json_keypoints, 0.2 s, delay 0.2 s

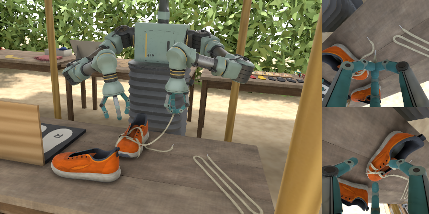R 465 -88 131, 1 21 -98, 3 98 21, 79, tips 0 -54 147, 38 22 145, -39 22 146. L 465 163 171, 0 0 -100, 9 100 0, 0, tips 0 6 134, 6 -4 134, -6 -4 134. Base. Camera 1478 313 535, -93 -19 -32, -22 97 5
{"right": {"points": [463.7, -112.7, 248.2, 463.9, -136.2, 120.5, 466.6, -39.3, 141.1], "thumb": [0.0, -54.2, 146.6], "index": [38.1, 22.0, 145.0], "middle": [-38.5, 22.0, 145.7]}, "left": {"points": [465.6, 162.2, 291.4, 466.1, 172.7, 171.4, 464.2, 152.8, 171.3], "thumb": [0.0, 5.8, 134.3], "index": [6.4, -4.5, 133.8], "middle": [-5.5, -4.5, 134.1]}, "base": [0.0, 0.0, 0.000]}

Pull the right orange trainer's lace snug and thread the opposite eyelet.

{"right": {"points": [496.7, -130.8, 247.9, 488.6, -128.9, 124.0, 495.8, -67.9, 140.8], "thumb": [0.0, -36.4, 138.7], "index": [21.6, 12.6, 132.8], "middle": [-21.1, 12.7, 133.0]}, "left": {"points": [465.6, 162.4, 291.5, 466.0, 172.9, 171.5, 464.2, 153.0, 171.4], "thumb": [0.0, -0.3, 129.4], "index": [-1.4, 0.9, 128.1], "middle": [1.3, 0.8, 128.2]}, "base": [-0.2, 0.1, 0.000]}
